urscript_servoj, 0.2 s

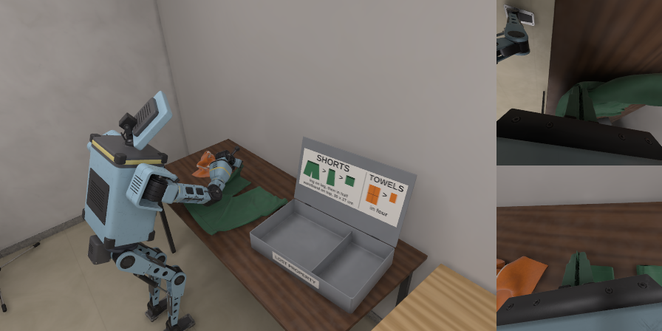R joints 75 3 -46 68 14 -64 31, 713 -31 110, 69 16 -70, 22 -98 0, 4. L joints 33 19 -52 144 18 -102 154, 286 22 91, 29 -42 -86, 95 3 30, 4. Torso joints 428. Base. Camera -397 -1514 1267, 52 67 -53, 75 -66 -9
servoj([1.3087, 0.0608, -0.8017, 1.1858, 0.2521, -1.1145, 0.5440]) # right
rq_move(246) # right
servoj([0.5820, 0.3288, -0.9038, 2.5077, 0.3220, -1.7716, 2.6881]) # left
rq_move(246) # left
set_torso([0.428])
set_base([0.000, 0.000, 0.0000])

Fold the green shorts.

servoj([1.3285, 0.0835, -0.7765, 1.2520, 0.2558, -1.1983, 0.5578]) # right
rq_move(243) # right
servoj([0.6446, 0.2441, -0.9111, 2.4925, 0.3493, -1.9268, 2.7143]) # left
rq_move(242) # left
set_base([0.000, 0.000, 0.0001])
